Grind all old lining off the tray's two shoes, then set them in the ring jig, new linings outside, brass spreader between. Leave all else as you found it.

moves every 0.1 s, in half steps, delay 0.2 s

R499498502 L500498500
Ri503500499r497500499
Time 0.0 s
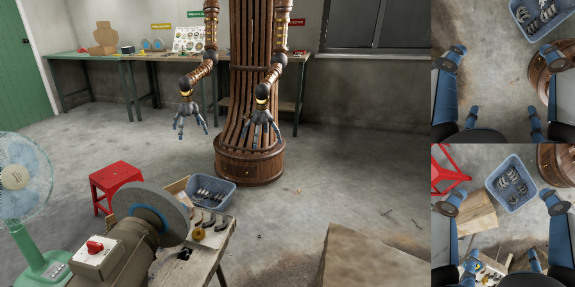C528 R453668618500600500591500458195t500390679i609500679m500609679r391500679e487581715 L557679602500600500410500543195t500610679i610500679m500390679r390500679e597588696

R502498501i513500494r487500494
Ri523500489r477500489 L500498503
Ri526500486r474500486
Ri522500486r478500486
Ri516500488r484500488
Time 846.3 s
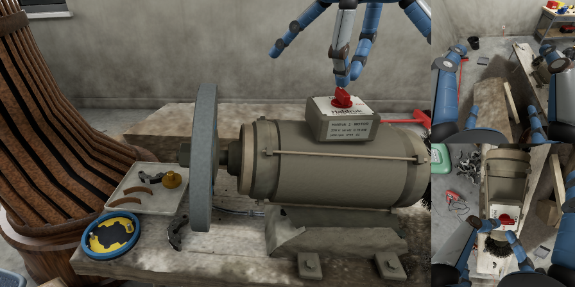C532 R553537358500600500569500573021t500480679i646500657m500521679r354500657e456452326 L503446544580550467510434426195t500610679i610500679m500390679r390500679e367479572

hold
hold
hold
hold
hold
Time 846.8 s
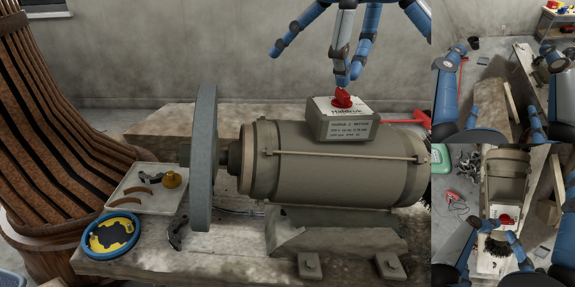C532 R553537358500600500569500573021t500480679i646500657m500521679r354500657e456452326 L503447544580550467510434426195t500610679i610500679m500390679r390500679e367479572

hold
hold
hold
hold
hold
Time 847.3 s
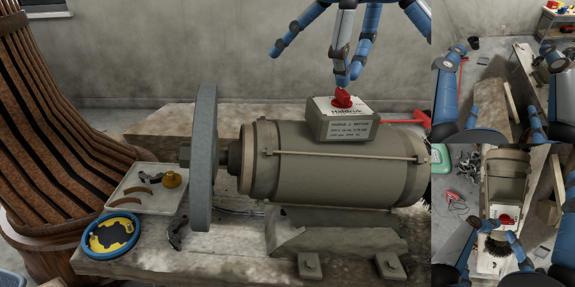C532 R553537358500600500569500573021t500480679i646500657m500521679r354500657e456452326 L503447544580550467510434426195t500610679i610500679m500390679r390500679e367479572

hold
hold
hold
hold
hold
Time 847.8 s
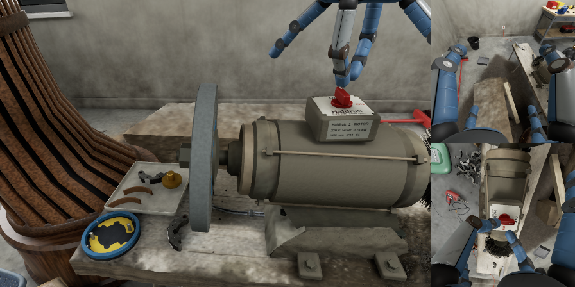C532 R553537358500600500569500573021t500480679i646500657m500521679r354500657e456452326 L503447544580550467510434426195t500610679i610500679m500390679r390500679e367479572

hold
hold
hold
hold
hold
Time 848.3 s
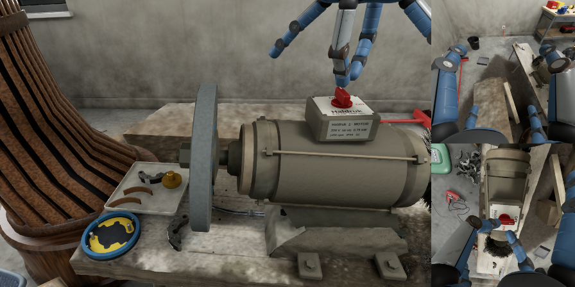C532 R553537358500600500569500573021t500480679i646500657m500521679r354500657e456452326 L503447544580550467510434426195t500610679i610500679m500390679r390500679e367479572

hold
hold
hold
hold
hold
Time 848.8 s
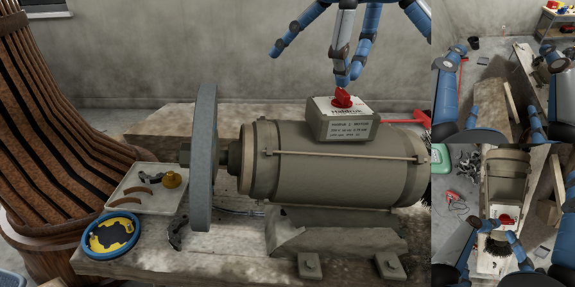C532 R553537358500600500569500573021t500480679i646500657m500521679r354500657e456452326 L503447544580550467510434426195t500610679i610500679m500390679r390500679e367479572

hold
hold
hold
hold
hold
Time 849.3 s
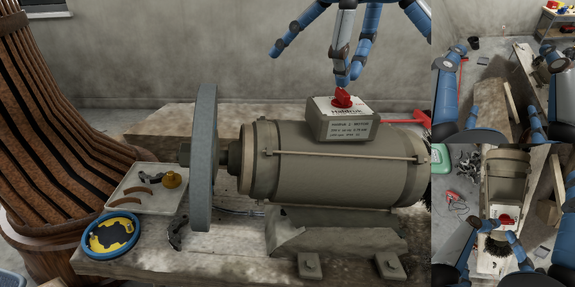C532 R553537358500600500569500573021t500480679i646500657m500521679r354500657e456452326 L503446544580550467510434426195t500610679i610500679m500390679r390500679e367479572

hold
hold
hold
hold
hold
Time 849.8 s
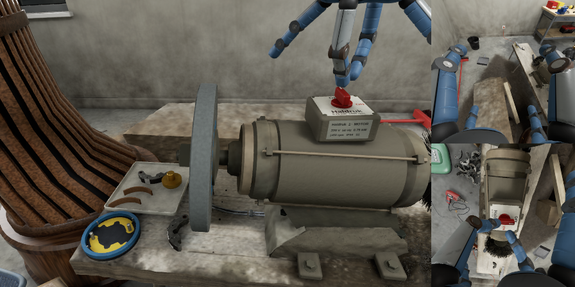C532 R553537358500600500569500573021t500480679i646500657m500521679r354500657e456452326 L503446544580550467510434426195t500610679i610500679m500390679r390500679e367479572

hold
hold
hold
hold
hold
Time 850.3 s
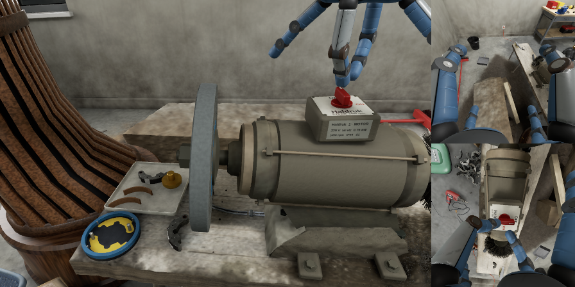C532 R553537358500600500569500573021t500480679i646500657m500521679r354500657e456452326 L503446544580550467510434426195t500610679i610500679m500390679r390500679e367479572

hold
hold
hold
hold
hold
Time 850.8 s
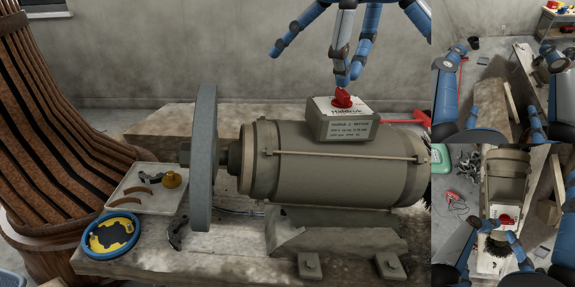C532 R553537358500600500569500573021t500480679i646500657m500521679r354500657e456452326 L503446544580550467510434426195t500610679i610500679m500390679r390500679e367479572

hold
hold
R493500504t500499500m500501500
R453490506499502496500t500494500m500506500
R410480508499504493500t500488500m500512500
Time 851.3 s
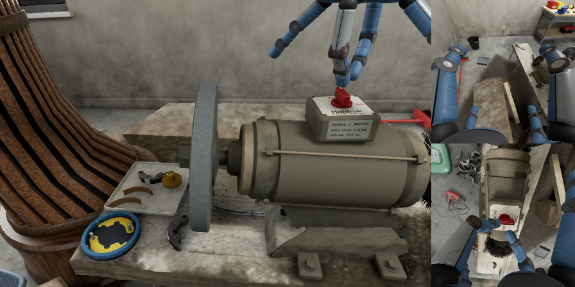C532 R553537358500600500569500573021t500479679i646500657m500521679r354500657e455453326 L503447544580550467510434426195t500610679i610500679m500390679r390500679e367479572

R387476506501504492500t500484500m500516500e380520452
R382476509501504492500t500486500m500515500e376512456
R380476510499504493500
R380478510500504494500
R378480511502504496500
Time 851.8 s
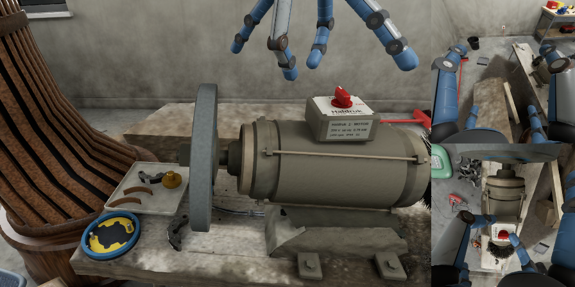C532 R527531359509600499571494570054t500462679i646500657m500537679r354500657e425458316 L502446544580550467510434426195t500610679i610500679m500390679r390500679e367479572

R374484515500504497500
R368490520500506497500e368490489
R367498526502506499500e367480492
R369510528501504502500e374476497
R372520535501504504500e382474503
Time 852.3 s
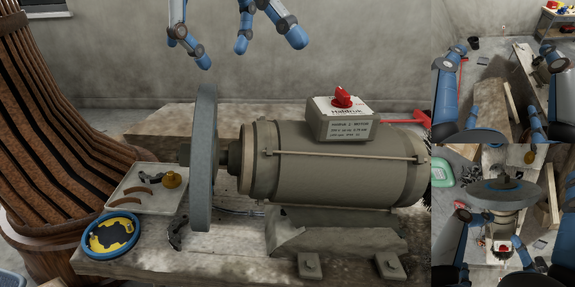C532 R493526363516599499574489566060t500460679i646500657m500540679r354500657e390458313 L503447544580550467510434426195t500610679i610500679m500390679r390500679e367479572

R373530539501506504500e391470508
R377538544502506506500e400466509
R383550542502504509500
R394568535501500510500
R412590523501492510500e440486519
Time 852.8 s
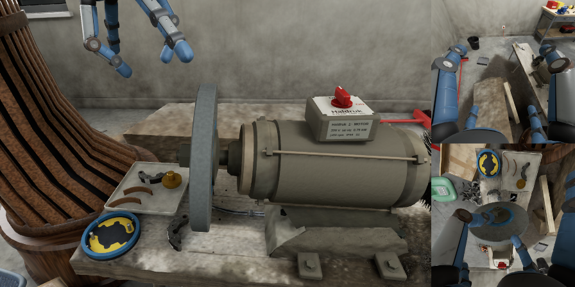C532 R459532372514599499577489563060t500460679i646500657m500540679r354500657e363452316 L503446544580550467510434426195t500610679i610500679m500390679r390500679e367479573

R437610506499484511500e447510540
R465624493499478511500e481520530
R490628482501476510500
R505630472501474510500
R511630470501472510500
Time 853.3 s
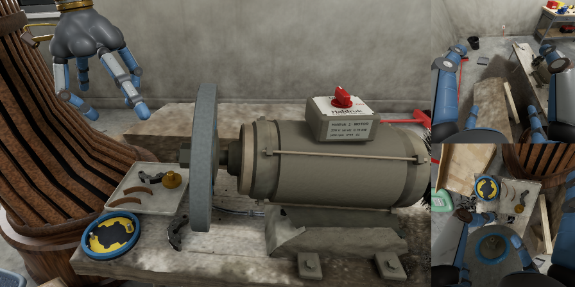C532 R441560375506600499569496572060t500460679i646500657m500540679r354500657e357456323 L502446544580550467510434426195t500610679i610500679m500390679r390500679e367479573

R509608477501476507500
R505556488500488503500
hold
hold
hold
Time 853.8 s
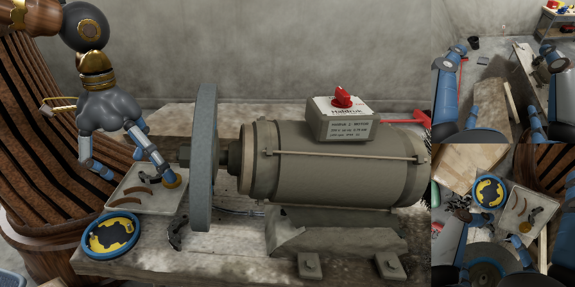C532 R442586369500600500555500584060t500460679i646500657m500540679r354500657e368461322 L503447544580550467510434426195t500610679i610500679m500390679r390500679e367479572

hold
hold
hold
hold
hold
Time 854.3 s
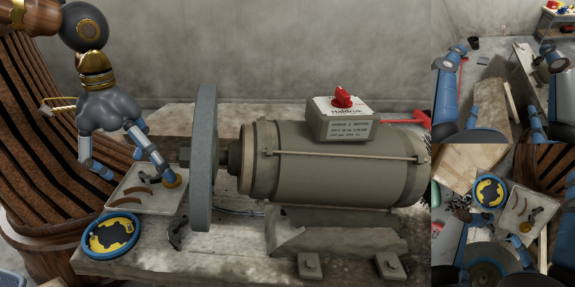C532 R442585369500600500555500583060t500460679i646500657m500540679r354500657e368461322 L503447544580550467510434426195t500610679i610500679m500390679r390500679e367479573

R501502502
hold
hold
hold
hold
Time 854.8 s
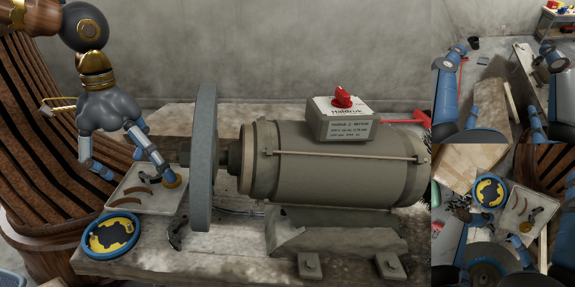C532 R442585369500600500555500583060t500460679i646500657m500540679r354500657e368461322 L503447544580550467510434426195t500610679i610500679m500390679r390500679e367479573

hold
hold
hold
hold
hold
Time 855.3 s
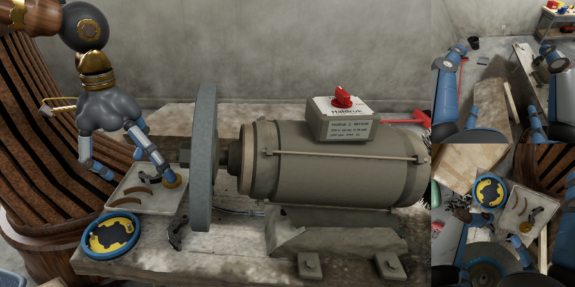C532 R442585369500600500555500583060t500460679i646500657m500540679r354500657e368461322 L503447544580550467510434426195t500610679i610500679m500390679r390500679e367479573

hold
hold
hold
hold
hold
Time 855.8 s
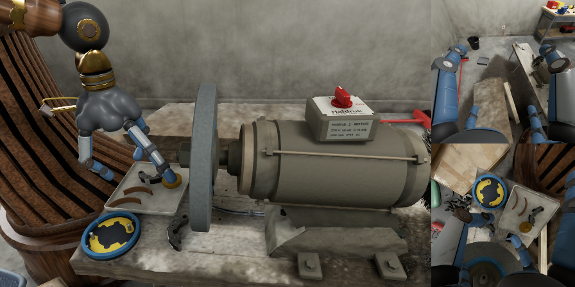C532 R442585369500600500555500583060t500460679i646500657m500540679r354500657e368461322 L503447544580550467510434426195t500610679i610500679m500390679r390500679e367479573

hold
hold
hold
hold
hold
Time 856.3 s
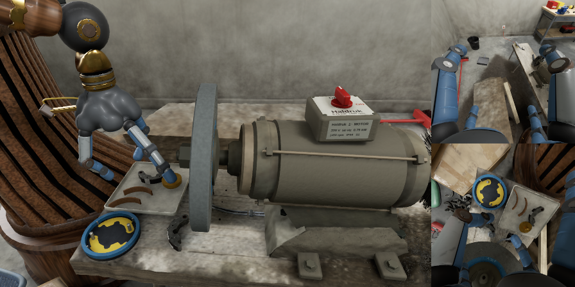C532 R442585369500600500555500583060t500460679i646500657m500540679r354500657e368461322 L503447544580550467510434426195t500610679i610500679m500390679r390500679e367479573

hold
hold
hold
hold
hold
